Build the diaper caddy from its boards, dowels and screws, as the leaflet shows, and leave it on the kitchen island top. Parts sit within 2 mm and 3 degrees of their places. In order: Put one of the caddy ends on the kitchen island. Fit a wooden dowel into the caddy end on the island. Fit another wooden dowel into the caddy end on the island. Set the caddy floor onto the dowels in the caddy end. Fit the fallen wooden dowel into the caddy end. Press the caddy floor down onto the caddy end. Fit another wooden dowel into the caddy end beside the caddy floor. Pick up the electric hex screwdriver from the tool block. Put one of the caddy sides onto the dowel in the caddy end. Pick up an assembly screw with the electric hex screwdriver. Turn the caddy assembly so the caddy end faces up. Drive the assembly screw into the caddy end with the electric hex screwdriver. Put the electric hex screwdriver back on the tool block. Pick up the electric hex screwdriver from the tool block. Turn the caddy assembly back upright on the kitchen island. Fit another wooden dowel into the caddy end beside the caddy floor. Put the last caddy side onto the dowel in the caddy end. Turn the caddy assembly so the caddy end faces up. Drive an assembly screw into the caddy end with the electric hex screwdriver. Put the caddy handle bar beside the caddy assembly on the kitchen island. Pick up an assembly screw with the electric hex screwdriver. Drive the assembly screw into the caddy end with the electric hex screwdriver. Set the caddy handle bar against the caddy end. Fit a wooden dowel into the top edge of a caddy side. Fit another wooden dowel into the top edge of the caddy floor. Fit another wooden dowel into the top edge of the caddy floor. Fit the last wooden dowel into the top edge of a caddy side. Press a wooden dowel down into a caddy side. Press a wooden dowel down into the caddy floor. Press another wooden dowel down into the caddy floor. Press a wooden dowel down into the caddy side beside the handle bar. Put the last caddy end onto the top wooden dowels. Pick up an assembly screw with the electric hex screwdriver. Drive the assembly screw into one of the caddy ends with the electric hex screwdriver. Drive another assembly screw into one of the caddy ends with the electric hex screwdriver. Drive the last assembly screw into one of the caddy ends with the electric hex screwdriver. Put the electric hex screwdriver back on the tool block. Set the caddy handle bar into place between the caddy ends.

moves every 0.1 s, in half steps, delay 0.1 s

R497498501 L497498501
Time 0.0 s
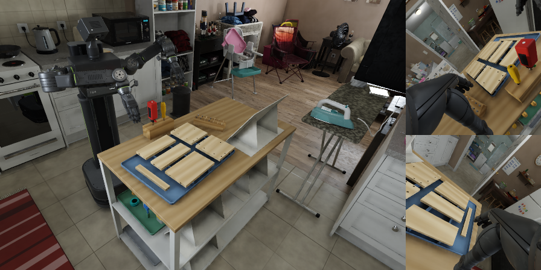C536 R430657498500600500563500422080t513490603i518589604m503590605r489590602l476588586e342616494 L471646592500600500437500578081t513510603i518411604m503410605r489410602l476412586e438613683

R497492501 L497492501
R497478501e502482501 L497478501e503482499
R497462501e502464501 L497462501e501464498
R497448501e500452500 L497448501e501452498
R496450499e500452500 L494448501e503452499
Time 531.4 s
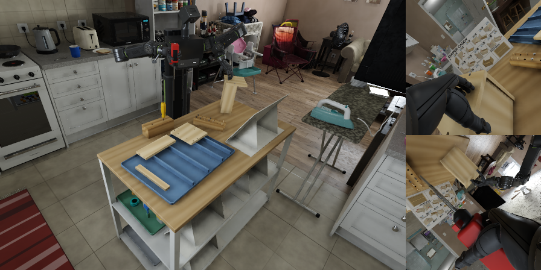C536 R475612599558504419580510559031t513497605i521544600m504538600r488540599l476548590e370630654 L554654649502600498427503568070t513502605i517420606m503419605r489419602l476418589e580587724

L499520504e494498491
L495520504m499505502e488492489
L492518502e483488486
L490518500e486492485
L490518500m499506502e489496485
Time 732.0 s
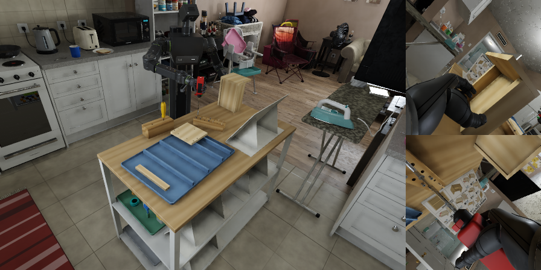C536 R514653583530504405595510531031t513497605i521544600m504538600r488540599l476548590e418637658 L568688689456500410410500544044t513489605i517433605m504433605r490432602l477430591e551687811

R498480503
hold
hold
hold
R499498502
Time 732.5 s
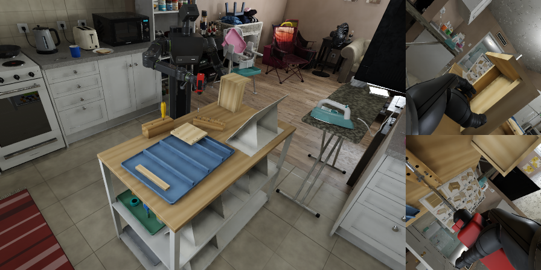C536 R514650583530504405595510531031t513497605i521544600m504538600r488540599l476548590e417635658 L568688689456500410410500544044t513489605i517433605m504433605r490432602l477430591e551687811

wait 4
R516484516499494497500 L497498501
R534470531499484494500 L498498499
R557452554497472491500 L497498498
R570440571496464492500 L497500498
R576430584497456493500 L495500497
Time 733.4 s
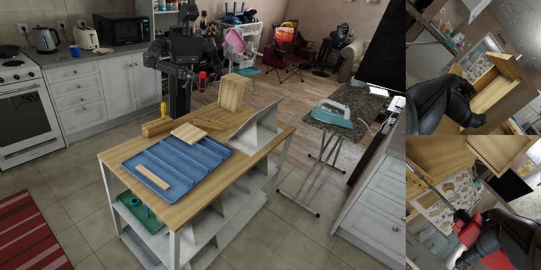C536 R521645588540501408591507540031t513497605i521544600m504538600r488540599l476548590e420634658 L567688688456500410410500544044t513489605i517433605m504433605r490432602l477430591e552687810

R574426590498454496500 L496498495
R566422594497454498500 L496498495
R562420597498456499500 L496498495
R557416598498460499500 L496498495
R555414599499462497500 L493498495
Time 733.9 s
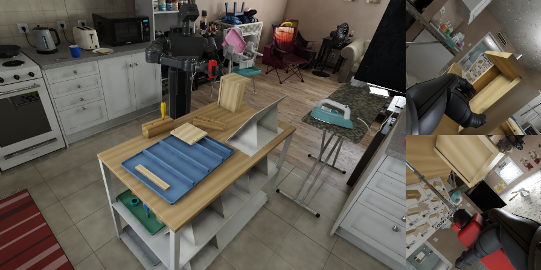C536 R538629608567498426574506567031t513497605i521544600m504538600r488540599l476548590e425623658 L567688687456500410410500544044t513489605i517433605m504433605r490432602l477430591e552687809

R551414601499466494500 L493498495
R551414601499466494500 L493498495
R549418605499468494500 L496498495
R550424607501468496500 L496498495
R552436611501468496500 L496498495
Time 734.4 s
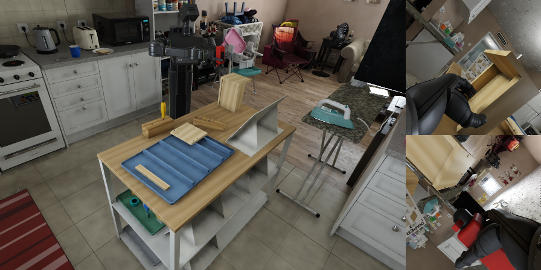C536 R550612630583495445555505583031t513497605i521544600m504538600r488540599l476548590e431614659 L566688685456500410410500544044t513489605i517433605m504433605r490432602l477430591e553688808

R555448618501468498500 L493498495
R555464621501468503500 L493498495
R554480622499468509500 L493498495
R546492610496472512500 L495498497
R534500592495476514500 L495498497
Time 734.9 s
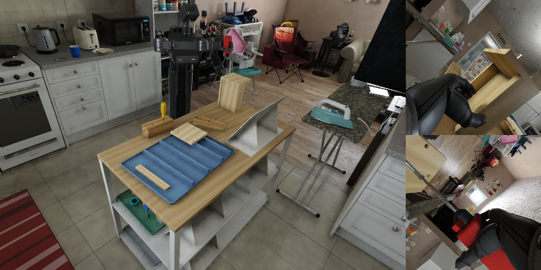C536 R563603655594497466535505594031t513497605i521544600m504538600r488540599l476548590e442607662 L565688684456500410410500544044t513489605i517433605m504433605r490432602l477430591e553688807

R521498568496484512500 L497498498
R510498548498490510500 L497498498
R502496528
R498496513499496504500
hold
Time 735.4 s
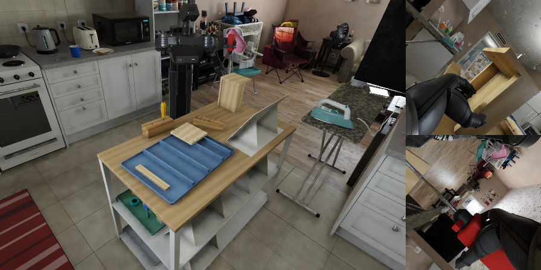C536 R567604668597503475525509596031t513497605i521544600m504538600r488540599l476548590e446603665 L565688683456500410410500544044t513489605i517433605m504433605r490432602l477430591e554689806

hold
hold
hold
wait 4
R496500502 L491498489r500501500l500501500
R496504502 L484498474t500499500i500501500m500501500
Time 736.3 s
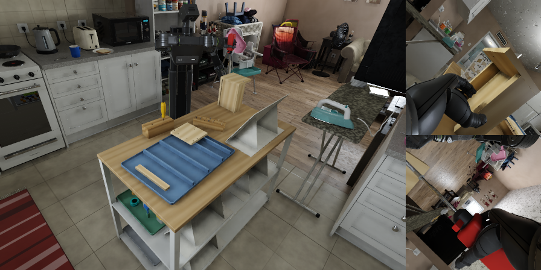C536 R567604668597504476524509597031t513497605i521544600m504538600r488540599l476548590e446603665 L565688683456500410410500544044t513489605i517433605m504433605r490432602l477430591e554689806

R496508502 L479500464
R496510502 L477500460
R496508502 L473500452
R495506504499500502500 L469498442
R496504502 L468498441
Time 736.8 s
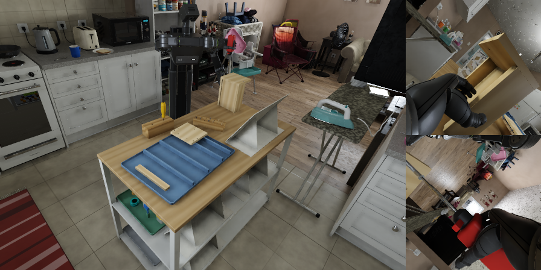C536 R567606668597504476524509597031t513497605i521544600m504538600r488540599l476548590e446604664 L560688673456500410410500544042t513488605i517433605m504433605r490433602l477431591e556693797

L472498446
L477498460
L483498471
L489498485
hold
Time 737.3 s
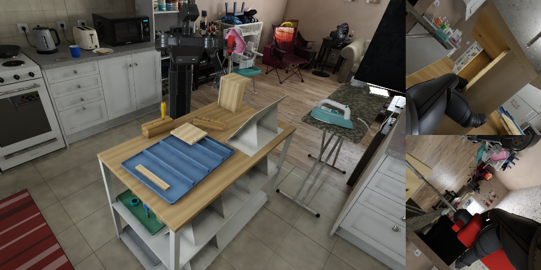C536 R567607668597504476524510597031t513497605i521544600m504538600r488540599l476548590e446604664 L556688664456500410410500544042t513488605i517433605m504433605r490433602l477431591e557696788

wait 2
Lt500497500i500503500m500503500r500503500l500504500
Lt500495500i500505500m500505500r500505500l500507500
Lm500505500r500505500
Lt500496500i500505500m500505500r500505500l500506500
Lt500496500i500505500m500505500r500505500l500506500
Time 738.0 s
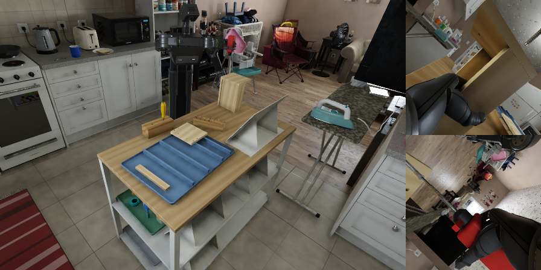C536 R567607668597504476524510597031t513497605i521544600m504538600r488540599l476548590e446604664 L556688664456500410410500544034t513484605i517438605m504438605r490437602l477437591e557696787

Lt500496500i500505500m500505500r500505500l500506500
Lt500496500i500505500m500505500r500505500l500505500
Lt500496500i500505500m500505500r500505500l500504500
Lt500495500i500505500m500505500r500505500l500504500
Lt500495500i500505500m500505500r500505500l500500501
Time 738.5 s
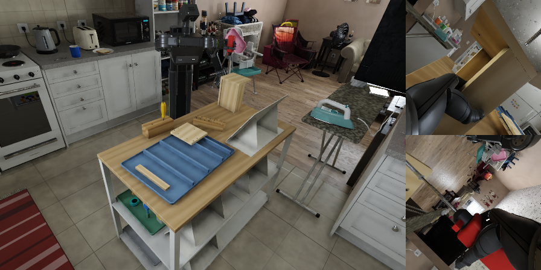C536 R567607668597504476524510597031t513497605i521544600m504538600r488540599l476548590e446604664 L556688664456500410410500544021t513479605i517445605m504446605r490445602l477445591e557696787

Lt500495500i500506500m500505500r500505500l500498500
Lt499500500i500506500m500505500r500505500l500498500
Lt500501500i500501500m500505500r500505500
Lt501489497i500505498m500502499r500502499
Lt503470488i500514494m500506496r500504498l500501500
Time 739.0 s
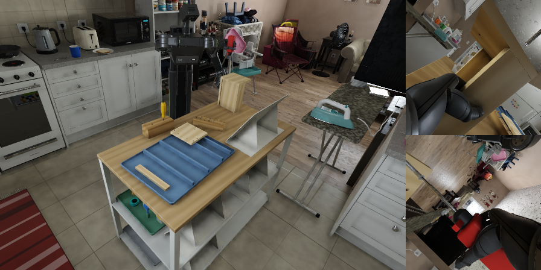C536 R568607668597504476524510597031t513497605i521544600m504538600r488540599l476548590e446604664 L556688664456500410410500544014t513477605i517451606m504451606r490451603l477444592e558695787

Lt506457475i499522489m500510494r501506497l500502500
Lt507455471i498524487m500513493
Lr501507497l500502500
Li498525487m501514493l500502500
Ll500502500
Ll500502500
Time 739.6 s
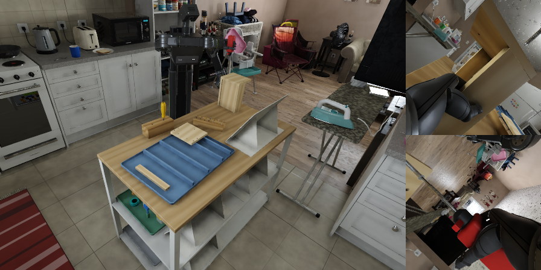C536 R567606668597504476524510597031t513497605i521544600m504538600r488540599l476548590e446604664 L556688664456500410410500544009t513473604i518452605m502451605r490450602l477446592e557696787

hold
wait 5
R496502502
R494506501
R494508501
R494506501
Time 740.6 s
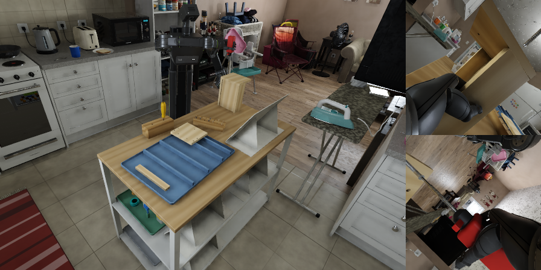C536 R567608668597504476524510597031t513497605i521544600m504538600r488540599l476548590e446605664 L556688664456500410410501544009t513473604i517452605m502451605r490450602l477447592e557696787

R496506502
R496508502
R496508502
R496508502
R496506502
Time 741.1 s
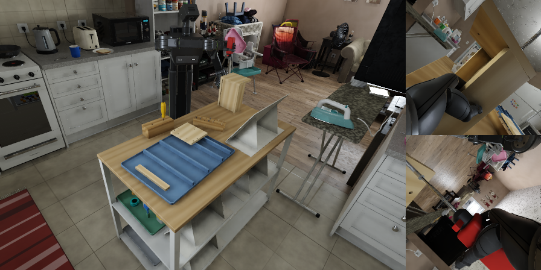C536 R567610668597504476524510597031t513497605i521544600m504538600r488540599l476548590e446606663 L556688664456500410410501544009t513473604i517452605m502451605r490450602l477447592e557696787

R498506503
Lt507458472i499525486m502514492l500502500
hold
hold
R497504501 Lt507457472m504515491r501507497l500503499
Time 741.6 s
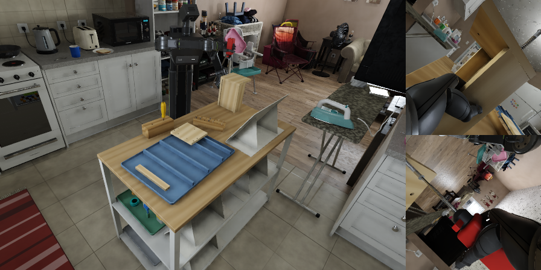C536 R567611668597504476524510597031t513497605i521544600m504538600r488540599l476548590e446607663 L556688664456500410410501544009t513473604i517452605m500452605r489451602l476447592e557696787

R497508501
R496512502
R496510502 Lt506457472m497511494
R496506502
R496504502
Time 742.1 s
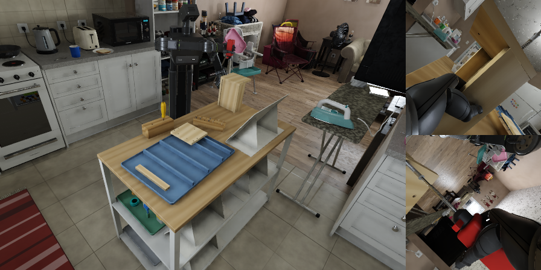C536 R567613668597504476524510597031t513497605i521544600m504538600r488540599l476548590e445608663 L556688664456500410410500544009t512473604i517452605m505451605r490451602l476448591e557696787

R496502502500500500500 Lm500513493l501502500
hold
hold
Lt507457472m498512494
hold
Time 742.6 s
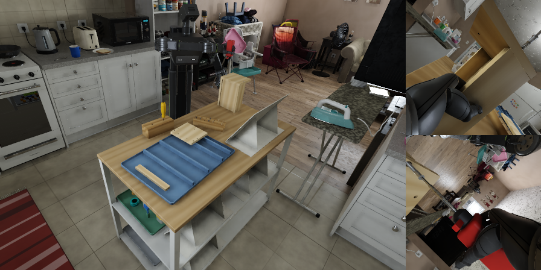C536 R567614668597504476524510597031t513497605i521544600m504538600r488540599l476548590e445609662 L556688664456500410410500544009t513473604i517452605m507452605r490451602l477448592e557696787

R498498503
R498500503 L499498502502498501500
R498504503 L499498502502496501500
R496508502499500497500 Ll502503499
R497512501 L499498502500496500500
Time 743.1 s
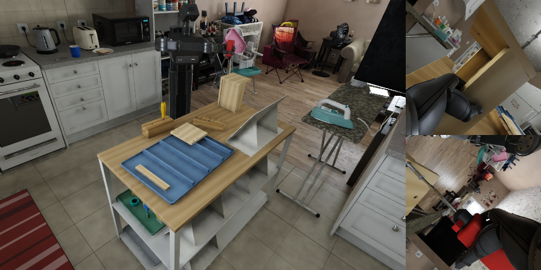C536 R567614668597503476524510597031t513497605i521544600m504538600r488540599l476548590e445609662 L556688664457500410410500543009t513473604i517452605m506451605r490451602l477448592e557696787

R497514501
R499516502 Ll501502499
R502518501 L499498502502496501500
hold
R500518500 Lm498513493l501501500
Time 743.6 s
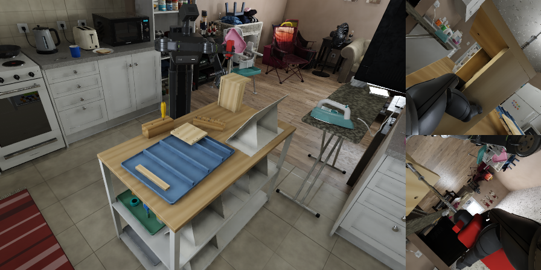C536 R567615668597503476524510597031t511497605i521544600m504538600r488540599l476548590e446610662 L555688664458500409409500542009t512473604i517452605m506451605r490450602l477447591e556696787

R500518500
R500520500 L500498500500496500500
hold
R499520497
R499520497 L500500500502496501500
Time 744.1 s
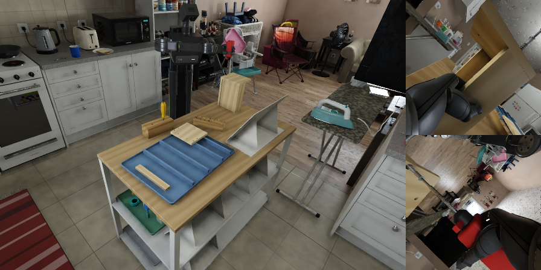C536 R567615668597504476523510597031t511497605i521544600m504538600r488540599l476548590e446610662 L555688664458500409409501542009t512473604i517452605m501452605r489451602l477447592e556697787

R499520497
R501520498
R501520498
R501520498 L500500500502496501500
R499520497 Lm503514493l500502500
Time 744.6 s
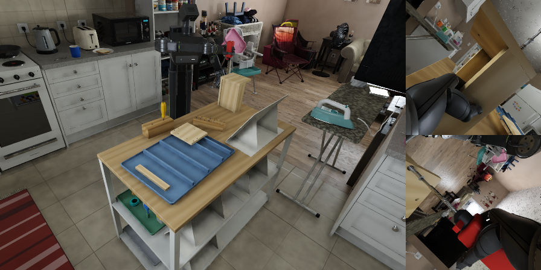C536 R567616668597504477523510597031t511498605i521544600m504538600r488540599l476548590e446611662 L556688664459500409409500541009t512473604i517452605m501452605r489451602l477447592e556697787

R499520497
L500500500500494500500
Lm504514492l500503499
hold
hold
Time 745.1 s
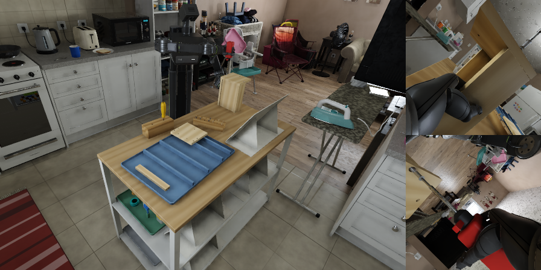C536 R567617668597504477522510597031t511498605i521545600m504538600r488540599l476548590e446612662 L556688664460500408408501540009t512474604i517452605m500452605r489451602l477448591e554697787

hold
L500500500502494501500
Lm504515492l499502500
hold
L500500500502494501500
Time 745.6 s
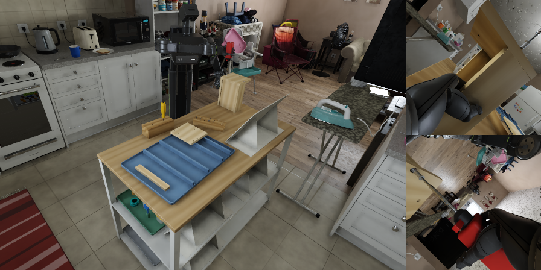C536 R567618668597503478522510597031t512498606i521545600m504538600r488540599l476548590e446612662 L556688664460500408408501540009t512474604i517452605m503452605r490451602l476447591e554697787

Li499524487m502513492
R500506500 L500498500
R500502500500506500500 Lm500512493l500503500
Lm497509495
hold
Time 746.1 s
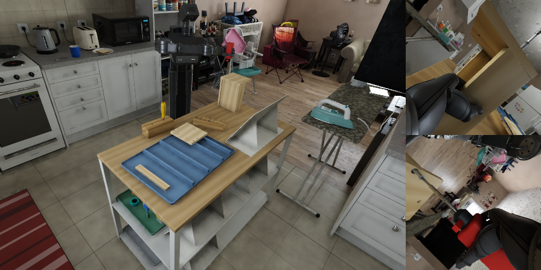C536 R567618668597504478522510597031t513498606i521545600m504538600r488540599l476548590e446612662 L556688664461500408408501539010t513474604i518453605m506452605r490451602l476447592e555697787

Lm498511494l500504499
hold
hold
Lm501513493l501503499
R496496502500508500500
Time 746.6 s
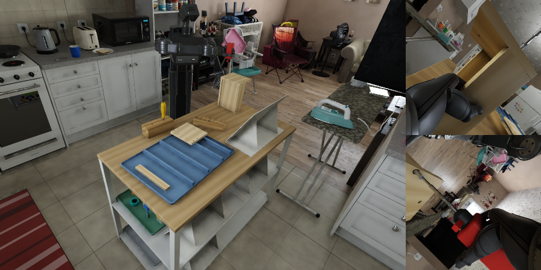C536 R567619668597503477522510597031t513498606i521545600m504538600r488540599l476548590e446613662 L556688664460500408408501540010t513474604i518453605m502452605r490451602l476448591e555697787

hold
Lm504514492
hold
hold
hold
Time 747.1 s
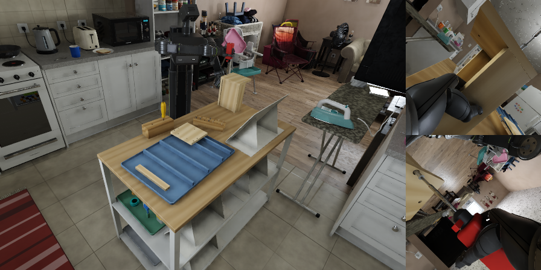C536 R567619668597503476523510597031t513498606i522545600m504538600r488540599l476548590e445613661 L556688664461500408408501539009t513474604i518453605m500453605r489451602l476448591e555697787

hold
hold
hold
hold
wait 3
Lm504515491l500502500
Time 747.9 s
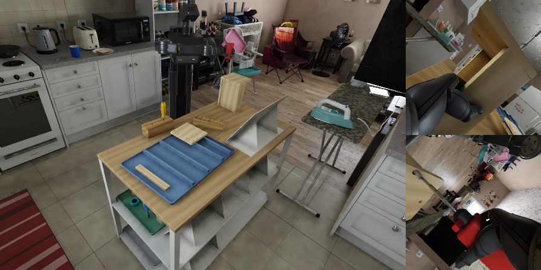C536 R567619668597503475524510596031t513498606i522545600m504538600r488540599l476548590e445613661 L556688664461500408408501539009t513474604i518453605m500452605r489451602l476448591e554697787

R499500502500502500500
R499504502 L499500502501494503500
R498508503
R496508502501502498500 Lt507457473i499524487m503514492l500503499
R499508502 L499498502500496500500
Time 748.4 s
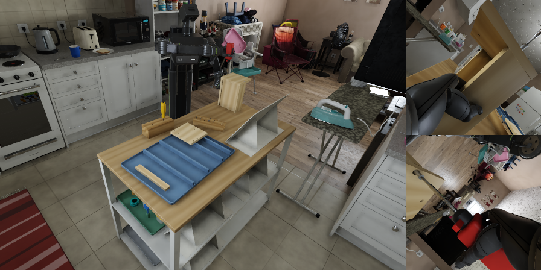C536 R567619668597503475525510596031t513498606i521545600m504538600r488540599l476548590e445613661 L556688663462500407407500538009t512474604i518453605m501452605r490451602l476448592e553698786

R500510500
R500510500 Lm504516491
L499500502502494501500
Lt507457473i500523488m503515492l501503500
Lm500511494
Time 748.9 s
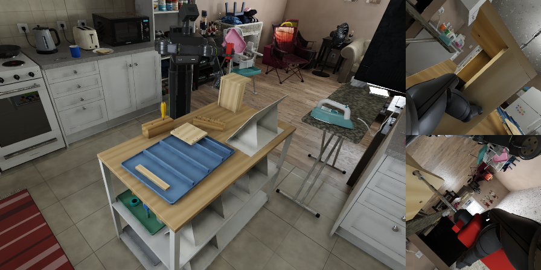C536 R567619668597503476524509597031t512498606i521545600m504538600r488540599l476548590e445614661 L556688663463500407407501537009t513474604i517453605m505452605r490451602l476448591e553698786

hold
hold
hold
R500510500500504500500 L500498500501494503500i500523487m501513493l501504499
hold
hold
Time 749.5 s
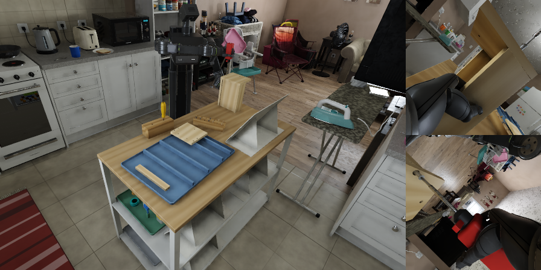C536 R567619668597503476524510597031t512498606i521545600m504538600r488540599l476548590e445613661 L556688664463500407407501537010t512474604i517453605m503452605r490451602l476448592e552698786

L500500500502494501500
R500508500
R500506500
R500504500
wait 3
Li500522488m502513492l502503499
hold
hold
Li499523488m501512494l501502499
hold
R499506502
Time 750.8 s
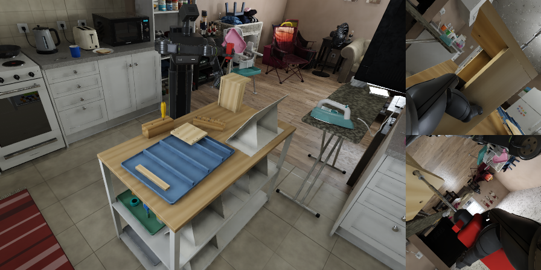C536 R567619668597503476524510597031t512498606i521545600m504538600r488540599l476548590e445613661 L556688663464500407407500536010t512474604i517453605m504452605r490451602l477447591e552698786

R499510502
R500514500
R498516499501504498500
R500518500501504496500
hold
R501518498
R501520498
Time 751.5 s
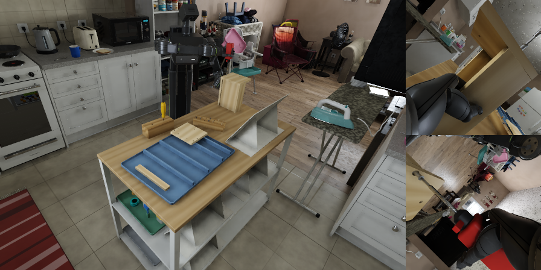C536 R566619668597502476523510597031t511498605i521545600m504538600r488540599l476549590e445614661 L556688664464500407407500536010t512474604i517453605m504452605r490451602l477447591e552698786

hold
R501518498
hold
hold
R501518498
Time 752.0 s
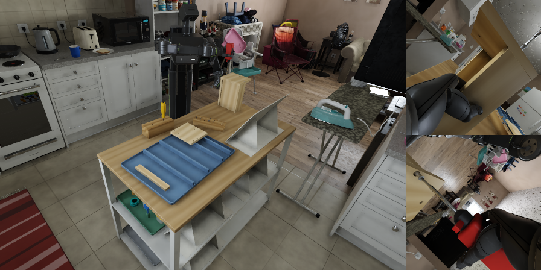C536 R567620668597503477523510597030t511498606i521545600m504538600r488540599l475549590e445614661 L556688664464500407407500536010t512474604i517453605m504452605r490451602l477447591e553698786

hold
hold
R500516500
R500516500
hold
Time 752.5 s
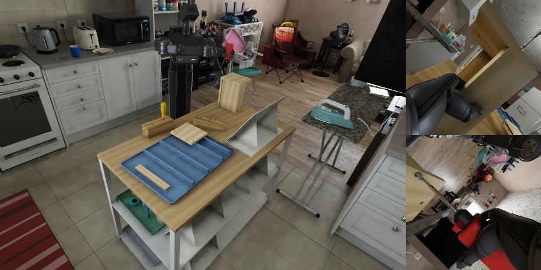C536 R566620668597503477523510597030t511498606i521545600m504538600r488540599l475549590e445615661 L556688664463500407407500537010t512474604i517453605m504452605r490451602l477447591e553698786

hold
hold
R501514498
hold
hold
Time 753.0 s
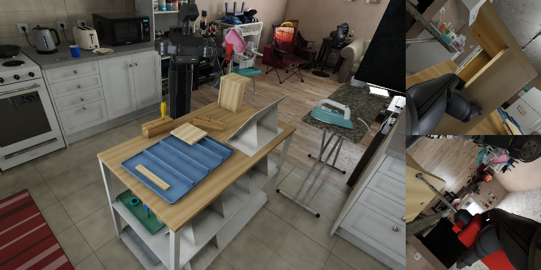C536 R566621668597502477522510597030t511498606i521545600m504538600r488540599l476549590e445615661 L556688664463500407407500537010t512474604i517453605m504452605r490451602l477447591e553698786

hold
hold
hold
hold
hold
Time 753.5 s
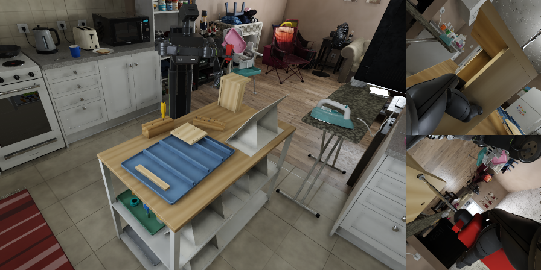C536 R567621668597502478522510597030t512499606i521545600m504538600r488540599l476549590e445616661 L556688664463500407407500537010t512475604i517453605m504452605r490451602l477447591e553698786

R500508500
hold
hold
hold
hold
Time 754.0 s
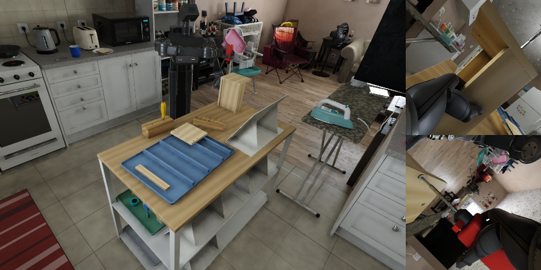C536 R567622668598502478522510597030t512499606i521545600m504539600r488540599l476549590e445616661 L556688664463500407407500537010t512475604i517453605m504452605r490451602l477447591e553698786

hold
hold
hold
hold
L499498502500492500500
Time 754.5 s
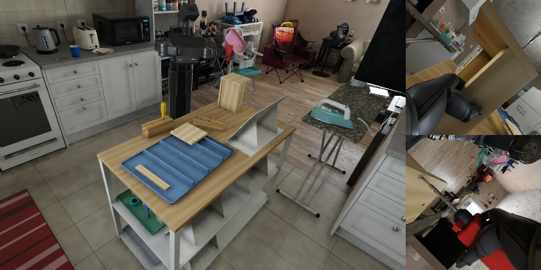C536 R567622668598502478522510597030t512499606i522545600m504539600r488540599l476549590e445617661 L556688664463500407407500537010t512475604i517453605m504453605r490451602l477447591e553698786

hold
hold
Lt508456473l501502500
hold
R500506500
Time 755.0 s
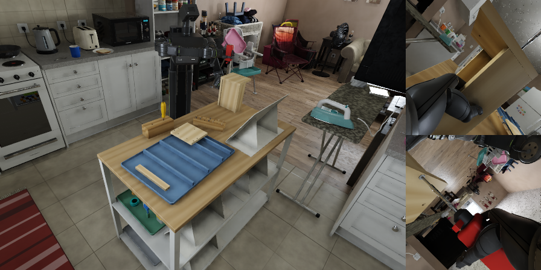C536 R567622668597502478522510597030t512499606i522545600m504538600r488540599l476549590e445617661 L556688664463500407407500537010t513475604i517453605m504452605r490451602l477447591e553698786

R500510500
R499514502
R499516502
R500518500501508496500
hold
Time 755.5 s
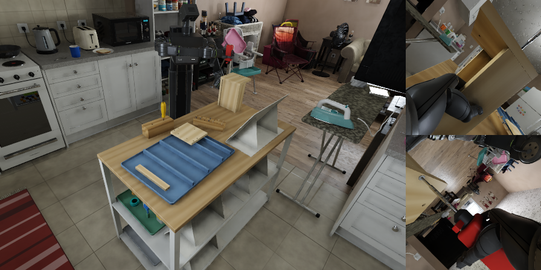C536 R566622668597502478522510597030t511499606i521545600m504539600r488540599l476549590e445617661 L556688664463500407407500537010t513475604i517453605m504452605r490451602l477447591e553698786

hold
hold
hold
R501514498 L498498499
hold
hold
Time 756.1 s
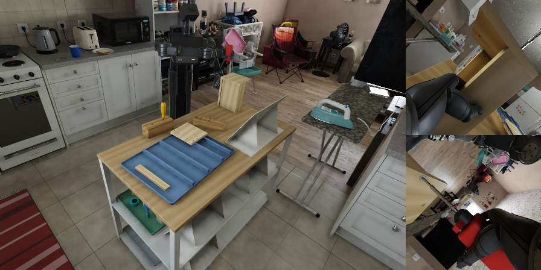C536 R566622668598502478521510597030t511499606i521545600m504539600r488541599l475549590e445617661 L556688664463500407407500537010t513475604i517453605m504453605r490451602l477447591e553698786

hold
hold
hold
R501516498
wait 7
R503512499501502498500 L498498499500496500500
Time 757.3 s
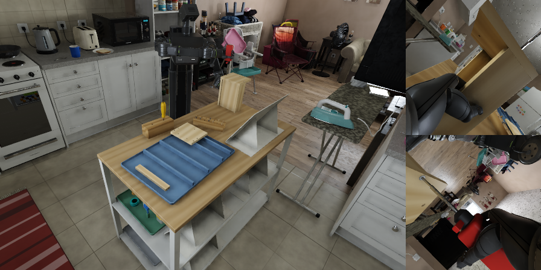C536 R566622668598502478521510597030t511499606i521545600m504539600r488541599l475549590e445617661 L556688664463500407407500537010t513475604i517453605m504453605r490451602l477447591e553698786

R502508501501496498500 L497498501500502500500
R500504500502492501500 L499498502500504500500
R497498501500494500500 L499498502502504501500
R497490501501496498500
R498482503
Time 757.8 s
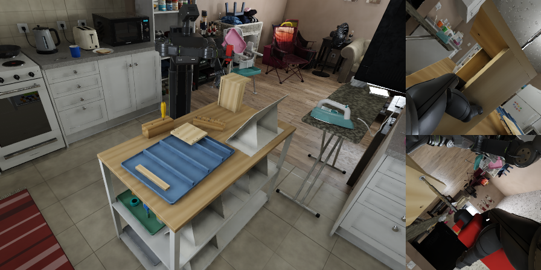C536 R567622668599504485515510598031t513498606i522545600m504538600r488540599l476548590e447617661 L556688664458500409409500542009t513474604i517453605m504452605r490451602l477448591e556696787

R498470503
R497464505
R498472503498500499500
hold
hold
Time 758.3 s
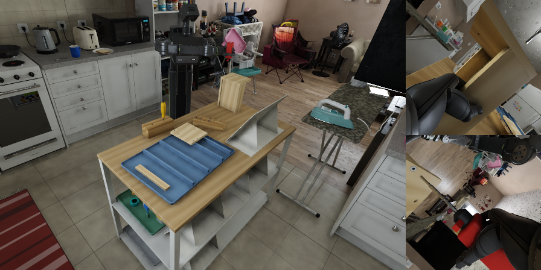C536 R567617668599502485515509598030t513498606i522545600m504538600r488540599l476548590e447614662 L556688664459500409409500541009t513474604i517453605m504452605r490451602l477448591e556696787

R496498502
R496498502500498500500
hold
hold
hold
Lt508457473m500513493l499502500
